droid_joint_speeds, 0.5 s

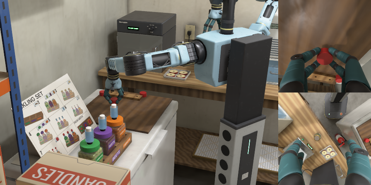R joints -8 133 37 119 -41 88 136, 348 -219 358, 0 0 -100, 0 100 0, 112, tips 19 -66 131, 19 66 131, -19 66 131, -19 -66 131. L joints 62 94 -78 110 -91 66 71, 398 437 72, 12 -8 -99, 57 82 0, 18, tips 19 17 130, 19 -17 130, -19 -18 130, -19 18 130. Torso joints 736. Base. Camera -1202 1355 905, 76 -51 -40, -56 -83 0

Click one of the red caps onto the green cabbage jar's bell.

[-0.01, 0.00, 0.00, 0.00, -0.01, -0.01, 0.00, 0.00, 0.000, 0.000, 0.000, 0.000, 0.000, 0.000, 0.000, 0.000, 0.000, 0.000, 0.000, 0.000, 0.30, 0.83, -0.06, 0.22, 0.23, 0.19, 0.44, 0.98, 0.000, -0.010, -0.006, 0.000, 0.012, -0.006, 0.000, 0.012, -0.006, 0.000, -0.010, -0.007, 0.002, 0.000, 0.000, 0.000]
